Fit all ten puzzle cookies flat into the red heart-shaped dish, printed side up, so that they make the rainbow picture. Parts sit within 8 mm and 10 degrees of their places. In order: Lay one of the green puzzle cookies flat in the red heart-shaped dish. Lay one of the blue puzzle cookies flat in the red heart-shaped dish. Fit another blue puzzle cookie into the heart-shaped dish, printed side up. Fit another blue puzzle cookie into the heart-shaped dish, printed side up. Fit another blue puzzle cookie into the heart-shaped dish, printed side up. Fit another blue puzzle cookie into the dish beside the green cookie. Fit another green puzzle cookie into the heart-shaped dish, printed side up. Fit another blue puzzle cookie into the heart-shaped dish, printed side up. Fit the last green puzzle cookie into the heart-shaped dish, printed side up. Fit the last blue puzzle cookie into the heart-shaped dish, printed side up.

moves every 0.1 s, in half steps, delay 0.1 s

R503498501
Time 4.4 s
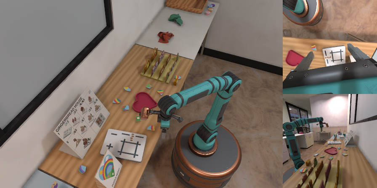C548 R536795446500600500488500401110

B501504500
B505516500
B510531500
R500500496 B514545500
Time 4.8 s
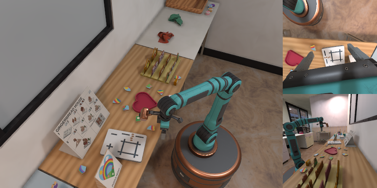C548 R535794443500600500488500401110

B516552500
B516555500
B515551500
B513543500
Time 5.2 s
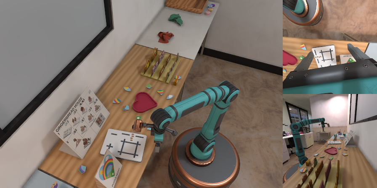C548 R525795422500600500488500401110

B509530500
B504515500
hold
hold
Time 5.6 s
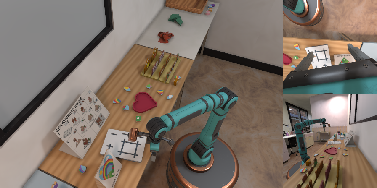C548 R521795411500600500488500401110

hold
hold
hold
hold
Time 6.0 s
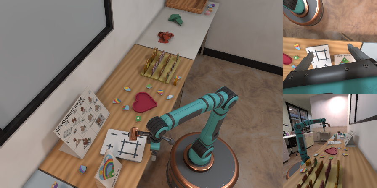C548 R521795412500600500488500401110

hold
R499504517500496504460
R494514536501492509460
R485530570501484516464
R476542602500478523500
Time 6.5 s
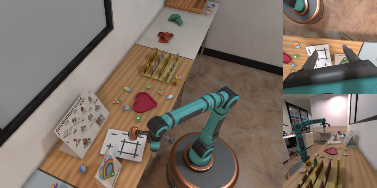C548 R520796415498600500490500400070

R468556628500472531500
R464564644499468536500
R462568652497466537500
R463570654497464537500
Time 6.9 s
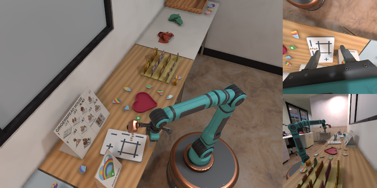C548 R515806435482598498506499400066

R465568649496466535500
R466568643496466535500
R466564636493468535500
R469562632492470533500
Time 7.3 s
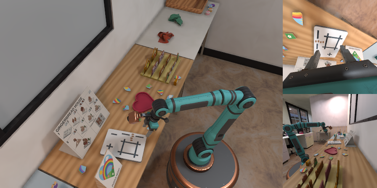C548 R509817459464593489526499404066

R470562627491472531500
R472560623490472530500
R470560619489472528500
R472562618488472526500
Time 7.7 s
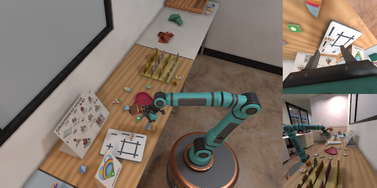C548 R504828479452584476543499410066

R472564618488474526500
R476566618487474524500
R477568615486474523500
R481564599486476520500
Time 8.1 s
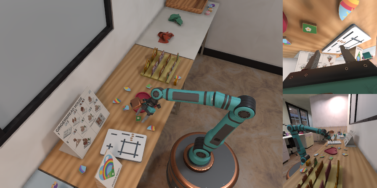C548 R499839499445575462557499418066

R484556573491482515500
R491540543495490510500
hold
hold
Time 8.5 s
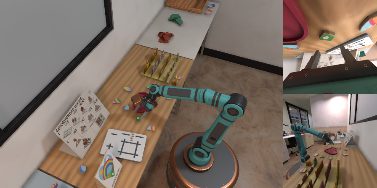C548 R496848511443567452564500424066

hold
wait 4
R503496498
hold
hold
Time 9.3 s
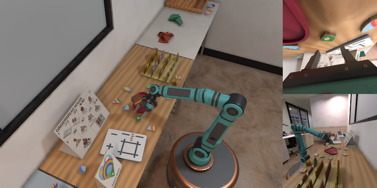C548 R496848511443567452564500424066

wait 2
R502506499
R502514499500498500500
R501528497
R501536497
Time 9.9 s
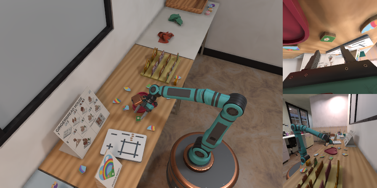C548 R496849511443567452565500424066

R501536497
R502532499
R502522499
R502514499
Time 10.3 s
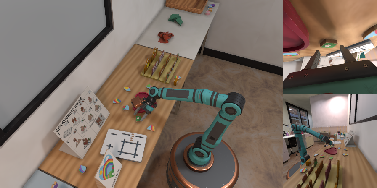C548 R496855510444567452565500424066

hold
R502502499
hold
hold
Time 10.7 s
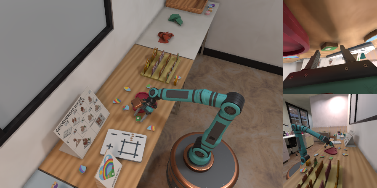C548 R496857510444567452565500424066

hold
R502498499500500500491
hold
hold
hold
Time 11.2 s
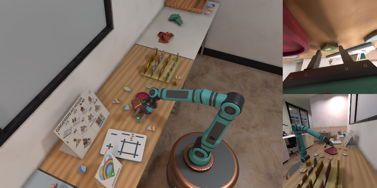C548 R496857510444567452565500424057

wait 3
R503498501500500500497
hold
hold
R502498499
hold
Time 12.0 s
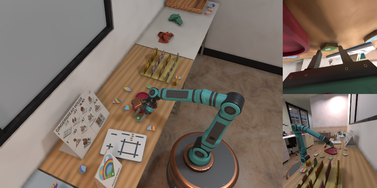C548 R496857510444567452565500424055

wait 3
R504482502500506500500
R507468507500514500500
R512454519500534500500
R514452531500556500500
R519456542500576500500
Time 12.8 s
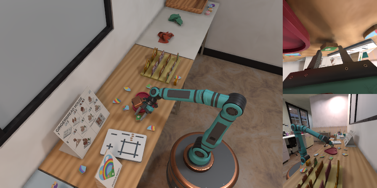C548 R497854512441567456559500420055

R524462551501588502500
R526468550501586502500
R527476547501580502500
R523482542501572502500
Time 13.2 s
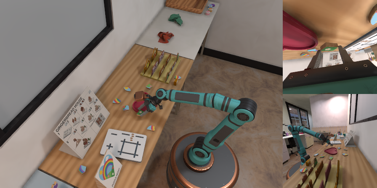C548 R500848519428568486519499402055

R523486537503564501500
R521490534503558501500
R522490531503552501500
R521492530501550502500
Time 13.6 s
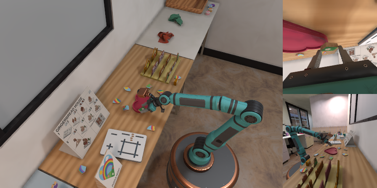C548 R504846526428568514480499402055

R521492530501550502500
R522494529500552500500
R524494532500556500500
R528496534500562500500
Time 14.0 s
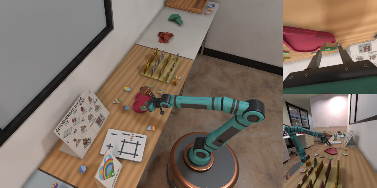C548 R507845530435568534454500411055

R532496541501572502500
R539496544503582501500
R545498550503590501500
R549502550502596499500
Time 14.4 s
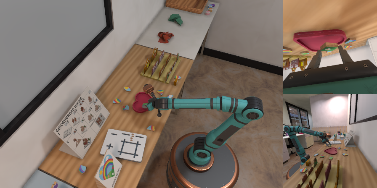C548 R512845537452568555424499435055

R551504548502598499500
R551510544502598499500
R549514538501592497500
R545520531501582497500
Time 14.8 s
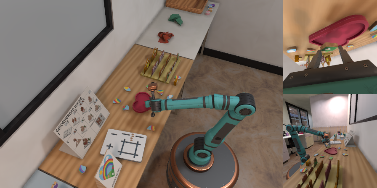C548 R520846545487568572401499484055

R534522521499562498500
R524524513499542498500
R516516507499524498500
hold
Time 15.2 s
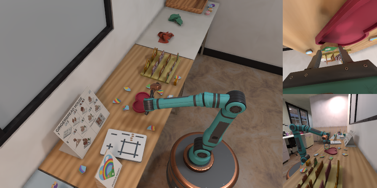C548 R525849549516568572402499522055

hold
hold
R500502500
R501504502
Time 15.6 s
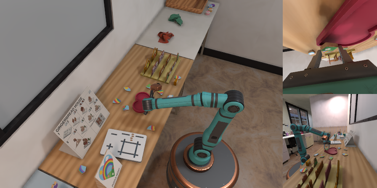C548 R526850549520568571404500527055

R501506502
R503506501
R502508499
R502508499
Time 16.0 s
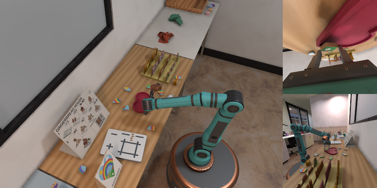C548 R526851550520568571404500527055

R500508500
R502508499
R503508501
R504506500
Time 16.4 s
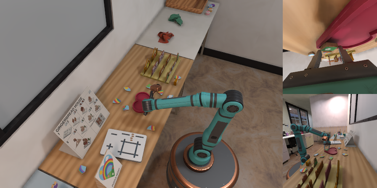C548 R526853550520568571404500527055

R504504500
hold
hold
hold
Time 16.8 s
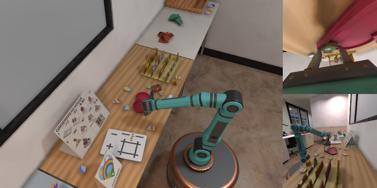C548 R527854550520568571404500527055

R502498499500500500505
hold
hold
hold
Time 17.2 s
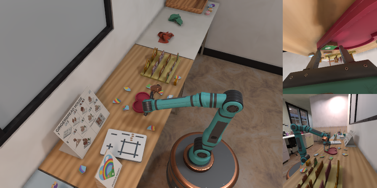C548 R527854550520568571404500527060

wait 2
R506484501498502501500
R515472505494506501500
R536460516481514507500
R559458527466526514500
R580466538455534518500
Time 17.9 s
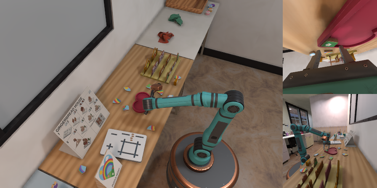C548 R528851551521570568405500530060

R588478540449540524500
R588490540448540527500
R585498539452540529500
R581504540455538530500
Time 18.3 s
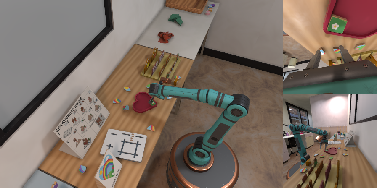C548 R542847557522588541413499549060

R579510541456538532500
R576514540460538534500
R567518536465534531500
R552522527475526525500
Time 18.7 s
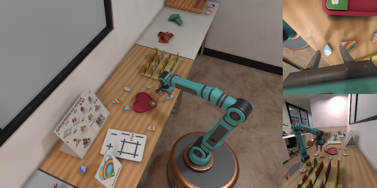C548 R555849564511599512426500567060

R534520517486516516500
hold
hold
R503500501500500500500
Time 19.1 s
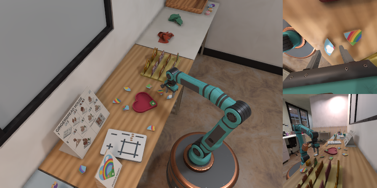C548 R561852567500600500435500576060

R502498499
hold
R502498499500500500491
R502506499
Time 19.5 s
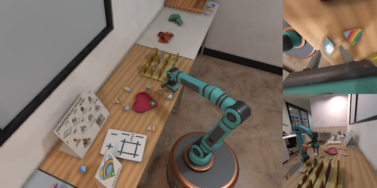C548 R562853568500600500435500576060

R502516499500502500500
R502524496
R502530496
R501526497
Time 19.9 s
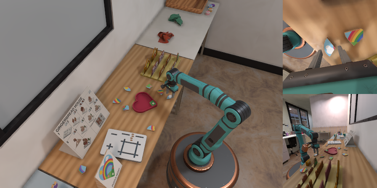C548 R562855568500600500435500576051

R502520499
hold
hold
R502500499
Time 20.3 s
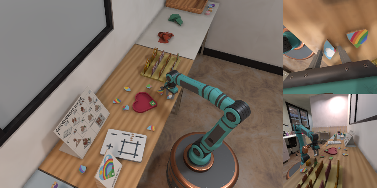C548 R562859567500600500435500576051

hold
hold
R502498499500500500491
hold
hold
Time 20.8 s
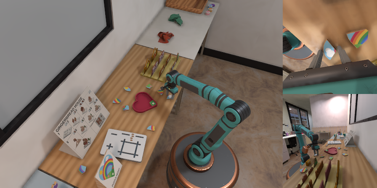C548 R562859567500600500435500576042

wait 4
R502498499500500500497
hold
hold
hold
